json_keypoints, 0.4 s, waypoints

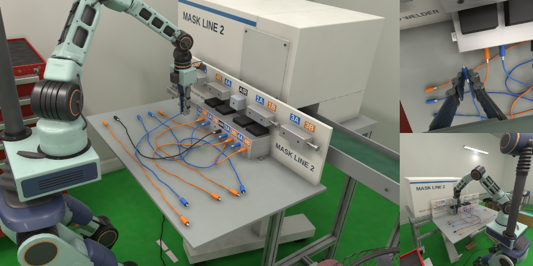R 536 173 68, 8 2 -100, 11 -99 -1, 12. Base. Camera -151 -991 696, 48 73 -48, 85 -53 5
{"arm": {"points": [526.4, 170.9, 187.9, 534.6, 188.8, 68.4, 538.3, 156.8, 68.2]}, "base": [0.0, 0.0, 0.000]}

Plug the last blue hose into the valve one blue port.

{"arm": {"points": [538.5, 161.6, 173.1, 549.3, 172.3, 53.7, 549.9, 152.3, 53.6]}, "base": [-0.1, -0.2, 0.000]}
